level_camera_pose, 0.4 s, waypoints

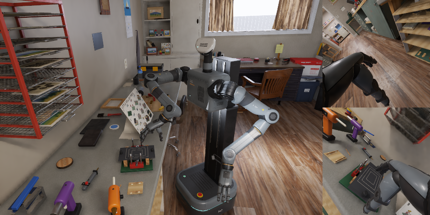R -82 673 1036, -15 99 -4, -97 -15 -17, 96, tips 17 -13 122, 29 106 123, 6 107 125, -13 40 67. L 317 935 867, 0 100 0, 33 0 94, 96, tips 17 13 122, 29 -106 123, 6 -107 125, -18 -107 121. Base. Camera 1568, -2 41 91, 100 4 0
R479668509485599496403485483096t500500500i500500500m500500500r500500500 L579734467500600500533500594096t500500500i500500500m500500500r500500500 B500500500

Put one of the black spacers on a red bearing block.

R480668509m500499500
